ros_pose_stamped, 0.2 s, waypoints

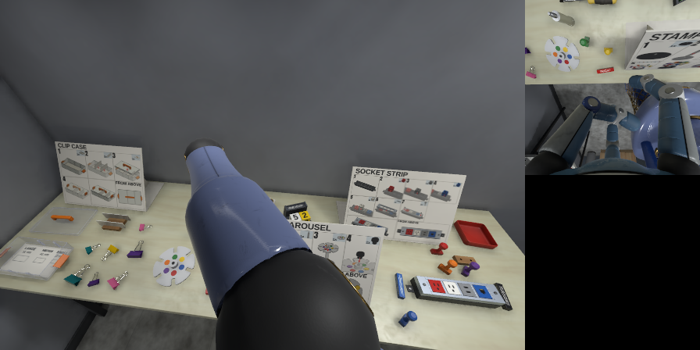R 336 307 319, 5 1 -100, -52 -85 -3, 50, tips 0 28 102, 31 18 146, -31 18 146. Base. Camera 22 161 822, 72 8 -69, 12 -99 0
pose: {position: {x: 0.3364, y: 0.3068, z: 0.3191}, orientation: {x: -0.962, y: 0.272, z: -0.022, w: 0.011}}
gripper: {position: 0.0504}
thumb: {thumb_x: 0.0000, thumb_y: 0.0283, thumb_z: 0.1023}
index: {index_x: 0.0307, index_y: 0.0177, index_z: 0.1462}
middle: {middle_x: -0.0310, middle_y: 0.0177, middle_z: 0.1464}
base: {forward: 0.0000, left: 0.0000, turn_left: 0.000}

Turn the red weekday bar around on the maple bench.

pose: {position: {x: 0.3078, y: 0.3329, z: 0.3068}, orientation: {x: -0.991, y: 0.131, z: -0.005, w: 0.003}}
gripper: {position: 0.0499}
thumb: {thumb_x: 0.0000, thumb_y: 0.0281, thumb_z: 0.1017}
index: {index_x: 0.0303, index_y: 0.0176, index_z: 0.1470}
middle: {middle_x: -0.0311, middle_y: 0.0178, middle_z: 0.1463}
base: {forward: 0.0001, left: 0.0002, turn_left: 0.000}
